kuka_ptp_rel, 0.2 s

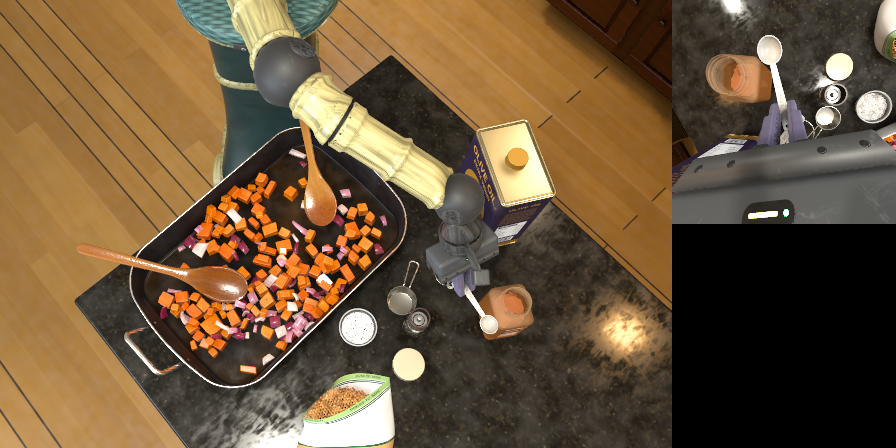R joints -17 74 56 59 107 -52 43, 639 453 158, 34 21 -92, 51 -86 -1, 11. Torso joints 855. Camera 940 237 1239, -35 -1 -94, -5 100 1

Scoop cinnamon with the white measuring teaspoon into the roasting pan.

PTP_REL {A1 0.03, A2 -0.06, A3 -0.01, A4 0.10, A5 0.00, A6 0.02, A7 0.05}
GRIP(0.1)
